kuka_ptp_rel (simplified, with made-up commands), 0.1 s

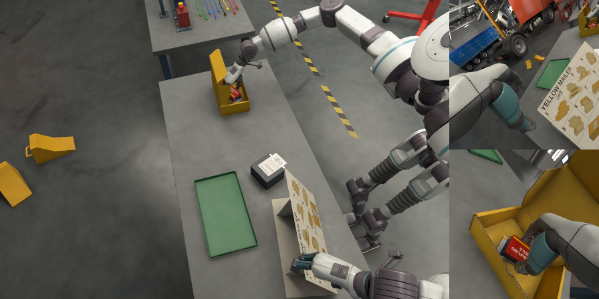R joints 74 86 -71 84 106 -34 -40, 647 -695 859, 6 -13 -99, 91 41 0, 55, tips 22 19 154, 30 95 155, 6 94 155. L joints 78 83 -40 110 104 -59 -17, 649 421 1164, 13 -12 -98, -76 63 -18, 90, tips 21 -3 153, 30 -113 155, 6 -113 154. Torso joints 470. Base. Camera 893 621 2149, -7 -58 -81, -97 22 -8

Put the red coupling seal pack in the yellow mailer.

R: GRIP(68.4)
R: SET_thumb({thumb_x 0.0, thumb_y -1.6, thumb_z 0.0})
R: SET_index({index_x 0.0, index_y 1.3, index_z 0.0})
R: SET_middle({middle_x 0.0, middle_y 1.3, middle_z 0.0})
L: GRIP(89.8)
